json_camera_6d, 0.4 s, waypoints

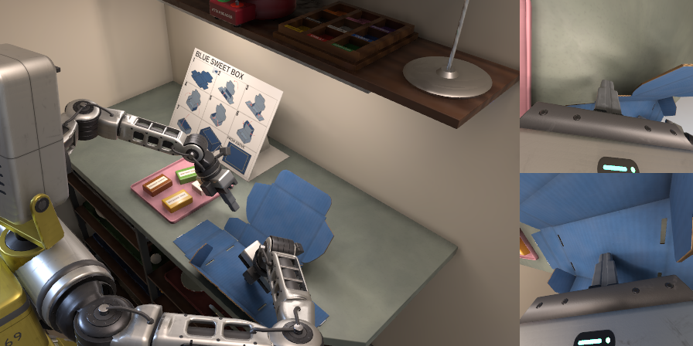R -24 262 1211, -31 45 84, 62 76 -18, 0. L -73 93 1361, 47 76 45, 64 6 -77, 0. Base. Camera 983, 0 -78 -63
{"right": {"position": [-0.024, 0.262, 1.211], "rotation": [0.718, -0.469, 0.515, 0.624, 0.761, -0.177], "gripper": 0.000}, "left": {"position": [-0.073, 0.093, 1.361], "rotation": [0.613, -0.647, 0.455, 0.638, 0.065, -0.767], "gripper": 0.000}, "base": [0.000, 0.000, 0.000]}

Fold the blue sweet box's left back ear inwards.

{"right": {"position": [-0.024, 0.271, 1.216], "rotation": [0.721, -0.458, 0.521, 0.620, 0.761, -0.189], "gripper": 0.000}, "left": {"position": [-0.085, 0.133, 1.327], "rotation": [0.618, -0.649, 0.444, 0.637, 0.082, -0.766], "gripper": 0.000}, "base": [0.000, 0.000, 0.000]}
